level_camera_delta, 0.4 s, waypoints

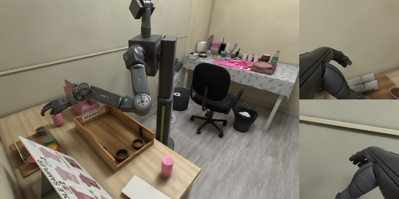R -127 478 1605, -62 76 -19, -60 -30 74, 81, tips 13 -10 103, 18 89 104, 3 90 105, -10 90 102, -24 88 86. L -484 472 665, -62 78 4, 53 38 76, 67, tips 13 2 105, 20 -76 105, 5 -80 105, -9 -34 56, -18 -33 50. Base. Camera 682, 1 51 86, 100 -1 0

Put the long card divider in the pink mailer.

R499500500500500500500t500500500i500500500m500500500r500500500l500500500 L417553459509510489468t500481500i500512500m500518500r500500500l500500500 B500500500
